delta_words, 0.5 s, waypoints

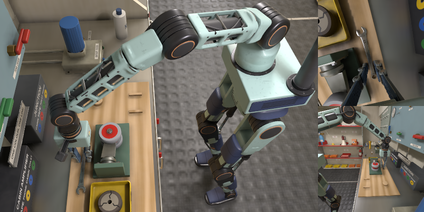R -250 978 468, 0 100 0, -100 0 -5, 24. Base. Camera 1010, 0 82 57, 100 0 0

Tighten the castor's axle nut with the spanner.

R down 2 cw 1 close 24 B500500500
